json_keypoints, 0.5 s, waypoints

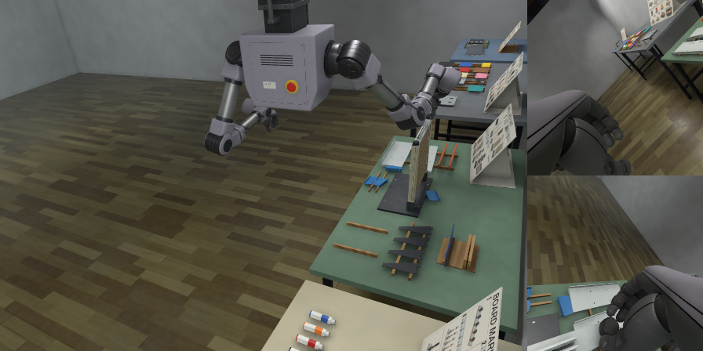R 580 -397 344, 0 -1 -100, 73 68 -1, 25, tips 15 27 125, 22 66 126, 5 67 125, -11 40 66, -27 38 60. L 350 305 295, 26 10 -96, -96 12 -24, 25, tips 15 -27 124, 22 -67 125, 5 -66 125, -11 -40 66, -27 -38 59. Base. Camera -1293 -675 1095, 73 47 -49, 49 -87 -10
{"right": {"points": [579.9, -396.1, 463.8, 563.7, -412.6, 343.9, 596.5, -381.9, 343.7], "thumb": [15.0, 26.6, 124.7], "index": [22.2, 66.1, 125.6], "middle": [5.0, 66.9, 125.0], "ring": [-11.3, 40.3, 66.0], "little": [-27.1, 37.7, 59.6]}, "left": {"points": [319.4, 292.8, 410.6, 328.7, 307.7, 289.8, 371.7, 302.5, 300.7], "thumb": [15.2, -26.8, 124.0], "index": [22.2, -66.7, 125.1], "middle": [5.0, -66.2, 125.1], "ring": [-11.3, -40.0, 65.7], "little": [-27.1, -37.9, 59.2]}, "base": [0.0, 0.0, 0.000]}

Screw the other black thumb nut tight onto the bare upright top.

{"right": {"points": [580.4, -398.1, 463.2, 568.8, -400.7, 343.3, 591.4, -396.2, 343.2], "thumb": [16.3, 44.1, 119.6], "index": [21.4, 56.0, 123.0], "middle": [5.0, 57.9, 122.6], "ring": [-11.3, 40.3, 63.0], "little": [-27.1, 37.7, 56.6]}, "left": {"points": [319.1, 293.2, 410.6, 328.2, 308.3, 289.8, 371.4, 303.0, 300.7], "thumb": [15.3, -26.6, 123.8], "index": [22.3, -67.4, 125.0], "middle": [5.0, -66.0, 125.2], "ring": [-11.4, -39.9, 65.7], "little": [-27.5, -38.2, 59.1]}}
